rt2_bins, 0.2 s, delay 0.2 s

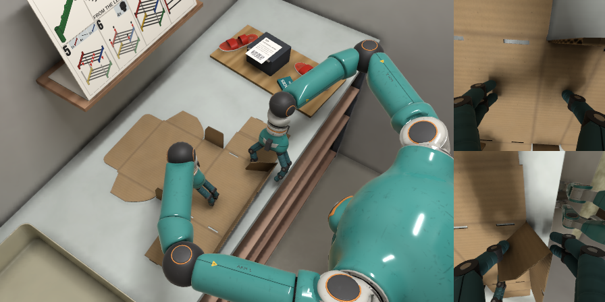R 426 -106 46, -6 31 -95, -100 -4 5, 66, tips 0 -42 146, 12 41 147, -12 41 146. L 570 62 20, -1 -16 -99, 100 4 -2, 106, tips 0 62 145, 12 -61 147, -12 -60 147. Base. Camera 121 565 1195, 32 -47 -82, -83 -56 0

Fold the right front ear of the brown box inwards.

0 118 136 124 120 127 128 120 128 128 128 128 128 128 128 128 128 128 128 128 128 128 128 72 128 128 128 128 128 128 128 128 128 128 128 128
